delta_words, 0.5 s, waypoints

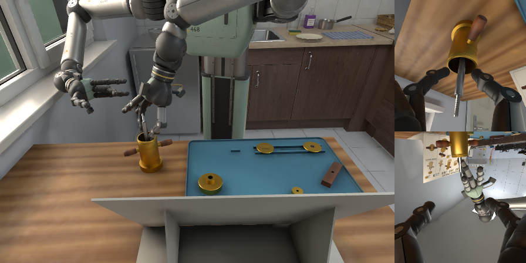R -317 335 714, 76 0 -64, 64 0 76, 80, tips 0 -50 145, 23 102 129, 0 48 147, -23 102 129. L -152 374 588, -35 91 -19, 63 8 -77, 34, tips 0 27 145, 23 -101 131, 0 -24 146, -23 -102 130. Base. Camera 505, -2 55 84, 100 3 0

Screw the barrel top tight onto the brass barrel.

R right 1 up 1 close 1t500500500i500500500m500501500r500500500 L right 24 up 18 away 14 close 1t500499500i500499499m500500500r500499499 B500500500
